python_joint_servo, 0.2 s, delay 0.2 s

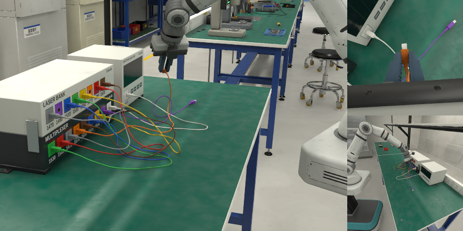R joints -20 31 93 -36 42 75, 686 133 167, 43 -26 -87, -52 -86 1, 11. Torso joints 421. Base. Camera -304 1319 521, 59 -74 -32, -78 -63 3
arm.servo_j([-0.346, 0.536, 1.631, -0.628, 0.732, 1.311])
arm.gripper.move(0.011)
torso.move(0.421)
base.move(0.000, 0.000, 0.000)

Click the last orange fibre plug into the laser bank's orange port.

arm.servo_j([-0.488, 0.479, 1.651, -0.513, 0.646, 1.006])
arm.gripper.move(0.000)
